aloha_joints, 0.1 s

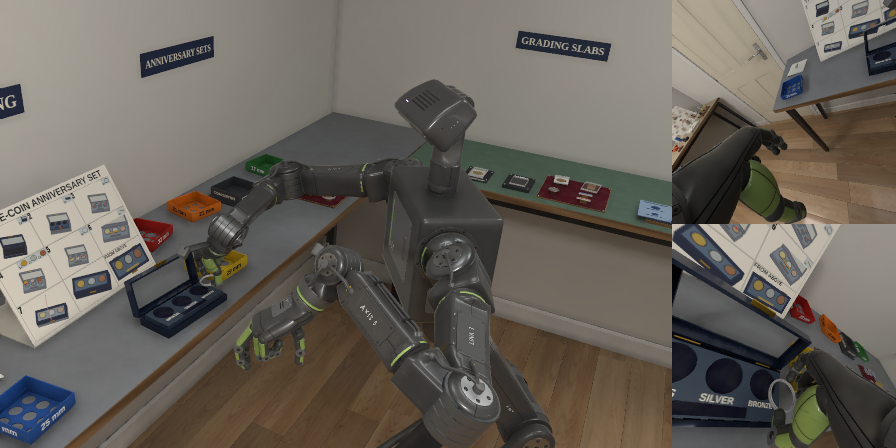R joints 76 33 -86 95 -132 112 -65, 511 -225 52, -10 -7 -99, 48 -88 1, 25, tips 17 19 107, 17 73 108, 6 45 63, -10 43 56, -22 42 51. L joints 58 76 -37 138 70 -90 55, 382 280 202, -1 0 -100, -100 0 1, 77, tips 15 -1 125, 24 -93 125, 6 -93 126, -10 -40 66, -22 -39 60. Torso joints 422. Base. Camera 444 1219 944, -15 -88 -45, -99 13 6
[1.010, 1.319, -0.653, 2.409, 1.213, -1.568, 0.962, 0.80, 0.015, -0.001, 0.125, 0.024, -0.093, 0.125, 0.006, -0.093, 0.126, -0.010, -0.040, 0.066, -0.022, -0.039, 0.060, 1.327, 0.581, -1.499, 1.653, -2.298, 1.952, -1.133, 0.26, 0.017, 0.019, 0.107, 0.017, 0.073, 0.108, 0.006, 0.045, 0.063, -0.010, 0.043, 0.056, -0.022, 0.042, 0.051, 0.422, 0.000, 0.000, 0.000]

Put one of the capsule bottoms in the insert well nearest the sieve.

[1.013, 1.319, -0.651, 2.408, 1.216, -1.570, 0.961, 0.79, 0.015, -0.001, 0.125, 0.024, -0.092, 0.125, 0.006, -0.093, 0.126, -0.010, -0.040, 0.066, -0.022, -0.039, 0.059, 1.356, 0.581, -1.557, 1.623, -2.271, 1.904, -1.123, 0.10, 0.017, 0.023, 0.106, 0.017, 0.067, 0.106, 0.006, 0.045, 0.063, -0.010, 0.044, 0.056, -0.022, 0.042, 0.051, 0.421, 0.000, 0.000, 0.000]
